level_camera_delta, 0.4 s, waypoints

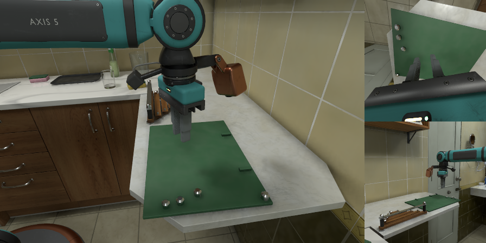R -9 237 374, 0 100 1, -50 -1 87, 26. Camera 1270, -1 49 87, 100 3 0

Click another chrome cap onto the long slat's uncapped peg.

R535545425499528500500
